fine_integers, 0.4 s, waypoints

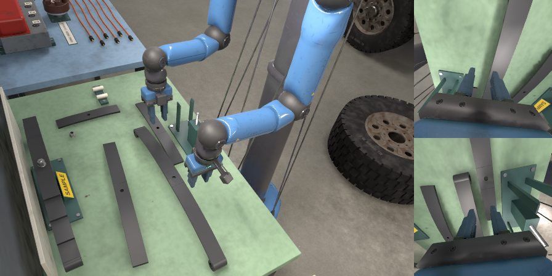R 385 -74 962, 1 14 -99, -100 0 -1, 34. L 385 223 962, 1 -13 -99, 100 0 1, 37. Base. Camera 742 735 1775, -41 -57 -71, -87 49 10
38494,-7420,96225,-21431,21453,1458,3394,38507,22289,96181,21464,21493,-1374,3678,0,0,0

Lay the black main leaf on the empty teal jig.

38729,-6894,96383,-21460,21469,1460,6229,38677,22850,96267,21464,21491,-1437,6178,10,14,0
